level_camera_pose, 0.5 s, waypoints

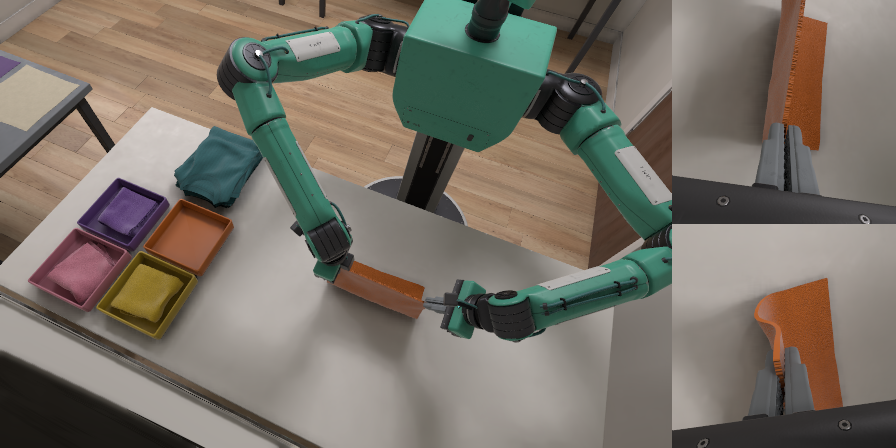R 40 907 403, 13 98 15, 40 -19 90, 3. L 253 878 302, -47 80 37, 40 -18 90, 2. Base. Camera 1049, 3 86 50, 100 -4 0
R510727351513598515540481590003 L563719325453580537540482590002 B500500500

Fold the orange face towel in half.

R505736340514597518540478589004 L558728314454580539539478589004
